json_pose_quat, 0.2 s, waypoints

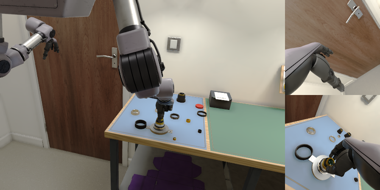R 235 -370 71, 1 0 -100, 100 6 1, 28, tips 15 22 125, 22 65 126, 5 65 126, -12 42 58, -28 39 52. L 419 353 271, 17 30 -94, -98 -2 -18, 96, tips 15 12 123, 26 -105 124, 5 -106 125, -16 -106 122, -40 -102 103. Base. Camera -592 -474 544, 89 21 -40, 25 -97 5
{"right": {"position": [0.235, -0.370, 0.071], "rotation": [0.006, 0.685, 0.728, 0.003], "gripper": 0.028, "thumb": [0.015, 0.022, 0.125], "index": [0.022, 0.065, 0.126], "middle": [0.005, 0.065, 0.126], "ring": [-0.012, 0.042, 0.058], "little": [-0.028, 0.039, 0.052]}, "left": {"position": [0.419, 0.353, 0.271], "rotation": [0.168, -0.712, 0.680, 0.043], "gripper": 0.096, "thumb": [0.015, 0.012, 0.123], "index": [0.026, -0.105, 0.124], "middle": [0.005, -0.106, 0.125], "ring": [-0.016, -0.106, 0.122], "little": [-0.040, -0.102, 0.103]}, "base": [0.000, 0.000, 0.000]}

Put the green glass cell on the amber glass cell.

{"right": {"position": [0.235, -0.370, 0.074], "gripper": 0.032, "thumb": [0.015, 0.019, 0.125], "index": [0.022, 0.068, 0.126], "middle": [0.005, 0.068, 0.126], "ring": [-0.011, 0.041, 0.059], "little": [-0.027, 0.039, 0.053]}}
